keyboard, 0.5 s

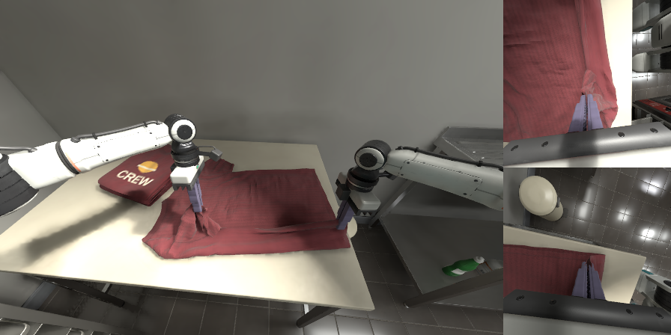R 287 501 281, 0 99 -14, 0 -14 -99, 3. L -172 456 316, 0 98 -19, -2 -19 -98, 4. Base. Head 0 42. Camera 560, 0 67 74, 100 0 0

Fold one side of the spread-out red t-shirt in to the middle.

R> a1 f14 w17 k3 x3 L> f35 w36 k3 q1 x4
